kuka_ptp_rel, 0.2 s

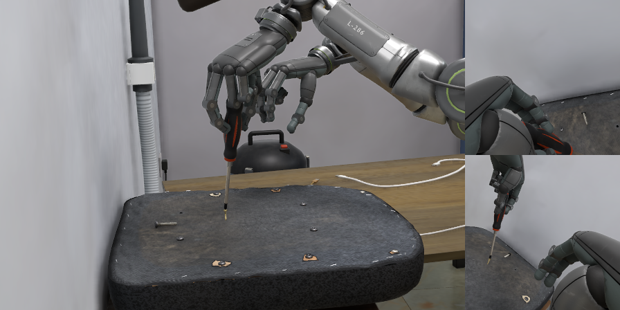R joints 48 12 81 48 -67 -18, 828 -82 374, 27 41 -87, 70 54 47, 44, tips 18 24 148, 28 86 149, 8 86 149, -12 48 79, -26 47 71. L joints 69 5 59 -20 -97 49, 885 179 422, 9 2 -100, -76 -64 -8, 19, tips 16 -36 147, 28 -71 148, 8 -75 149, -12 -50 67, -26 -50 61. Torso joints 480. Camera 677 1450 672, 16 -96 -23, -99 -15 -4

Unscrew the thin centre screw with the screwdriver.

R: GRIP(44.3)
L: PTP_REL {A1 3.11, A2 -1.12, A3 -6.83, A4 -3.24, A5 -2.58, A6 9.91}
L: GRIP(4.1)
